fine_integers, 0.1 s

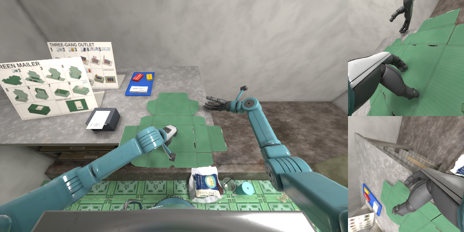R 632 -198 921, 41 91 0, 35 -16 -92, 77, tips 15 1 124, 21 92 125, 4 93 125. L 407 18 867, 5 0 -100, -89 45 -4, 71, tips 15 -3 125, 21 -88 125, 4 -90 125. Base. Head 0 50. Camera 133 0 1392, 64 0 -77, 0 -100 0
63207,-19775,92088,-16123,227,-6435,7676,1537,102,12447,2096,9241,12544,407,9315,12542,40674,1809,86727,-16289,26402,-402,7102,1504,-292,12452,2104,-8807,12490,384,-8982,12528,0,0,0,2,8790

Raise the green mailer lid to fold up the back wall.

63206,-19764,92088,-16134,214,-6431,7661,1533,99,12443,2091,9262,12541,408,9308,12548,40427,1914,86286,-15916,25791,-1061,7050,1511,-582,12449,2105,-8646,12490,390,-8971,12527,-1,18,0,6,8792
